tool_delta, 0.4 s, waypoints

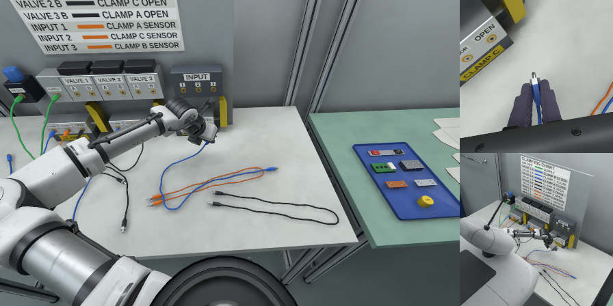R -76 511 526, 21 86 46, 92 -1 -40, 13. Base. Head -4 48. Camera 603, 0 74 67, 100 0 0

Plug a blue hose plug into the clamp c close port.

R490390503524499459487
